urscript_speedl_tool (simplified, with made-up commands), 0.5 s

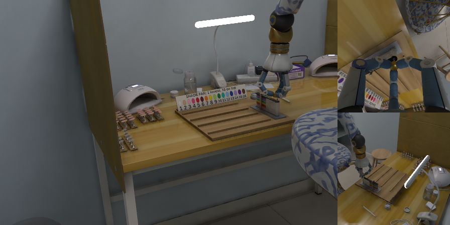R 330 392 1208, -6 100 0, -64 -4 -77, 12, tips 0 -14 132, 13 7 132, -12 7 132. Base. Camera 477, -2 33 94, 100 8 0

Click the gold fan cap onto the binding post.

speedl(in_tool([0.006, -0.003, 0.017, 0.02, 0.01, 0.00]), a=5)
rq_move(255)
set_thumb([0.000, 0.000, 0.000])
set_index([0.000, 0.000, 0.000])
set_middle([0.000, 0.000, 0.000])
set_base([0.000, 0.000, 0.000])
